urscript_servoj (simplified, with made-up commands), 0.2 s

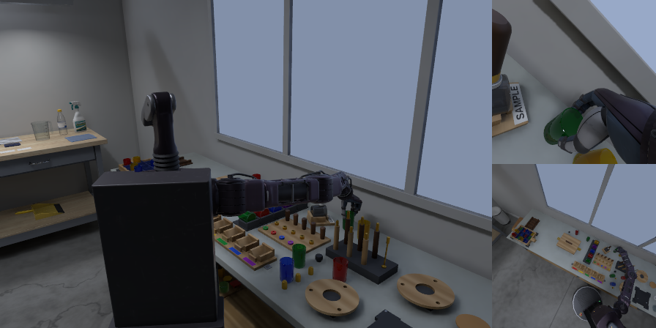R joints 72 68 -87 44 69 -46 45, 485 -650 66, 0 0 -100, 55 -84 0, 41, tips 13 12 104, 20 66 105, 5 65 105, -8 33 50, -18 33 45. Torso joints 640. Base. Camera -824 -162 732, 95 -5 -31, -6 -100 -2
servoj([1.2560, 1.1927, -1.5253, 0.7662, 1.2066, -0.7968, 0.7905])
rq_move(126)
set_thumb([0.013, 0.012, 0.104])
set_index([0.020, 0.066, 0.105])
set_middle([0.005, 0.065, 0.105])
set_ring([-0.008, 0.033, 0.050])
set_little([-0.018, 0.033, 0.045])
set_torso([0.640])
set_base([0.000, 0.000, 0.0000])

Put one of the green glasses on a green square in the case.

servoj([1.3101, 1.2190, -1.5095, 0.8076, 1.1812, -0.8597, 0.7804])
rq_move(173)
set_thumb([0.014, 0.027, 0.102])
set_index([0.019, 0.058, 0.104])
set_middle([0.005, 0.058, 0.103])
set_ring([-0.008, 0.033, 0.049])
set_little([-0.017, 0.033, 0.044])
set_base([0.000, 0.000, 0.0001])
